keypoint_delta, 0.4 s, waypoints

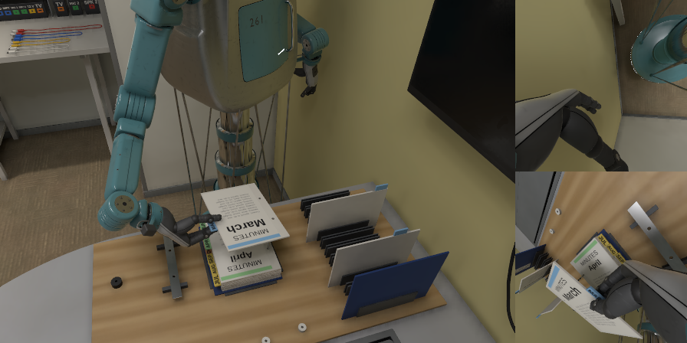R -83 693 613, 93 -8 36, 10 99 -4, 0, tips 15 38 124, 21 52 126, 4 52 125. L 152 704 1314, -53 59 61, -65 -74 15, 96, tips 15 12 123, 21 -106 124, 4 -106 125. Base. Camera 1592, 1 66 75, 100 -2 0

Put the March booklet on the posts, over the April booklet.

R488527509507493478506493481t501515494i499490496m501495497 L500500500 B500500500
